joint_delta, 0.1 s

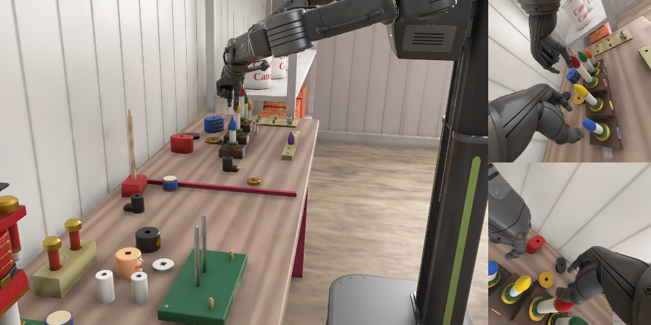R joints 95 41 -123 97 47 -46 82, 589 -187 190, 0 0 -100, 100 0 0, 19, tips 15 20 105, 13 65 105, 5 37 62, -8 33 56, -18 33 50. L joints 73 14 -95 74 71 -40 8, 562 -68 164, 0 0 -100, -55 84 0, 22, tips 13 -15 105, 13 -63 105, 5 -36 62, -8 -34 55, -18 -32 50. Torso joints 764. Base. Camera 250 1355 507, 18 -92 -34, -98 -19 1

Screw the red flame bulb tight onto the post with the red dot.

R498495501483509507489498t497503499i500500500m500500500r500500500l501500500 L500501500502498500502501t500500500m500500500r500500500l500500500 B500500500
